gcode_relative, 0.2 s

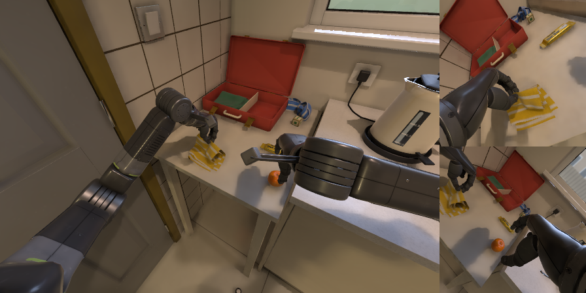R 456 -58 982, 24 1 -97, 97 5 24, 70, tips 15 5 125, 23 89 126, 6 89 125, -10 40 66, -21 39 60. L 587 177 912, 2 -1 -100, -93 36 -2, 0, tips 16 -43 122, 23 -56 125, 7 -55 124, -10 -43 56, -22 -42 51. Base. Head 13 38. Camera 120 20 1337, 71 18 -68, 23 -97 -2

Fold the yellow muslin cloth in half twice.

T1 G91 G1 X0.0 Y0.0 Z0.0 A0.0 B0.0 C0.0 S69.9
T2 G91 G1 X4.7 Y-1.1 Z-5.7
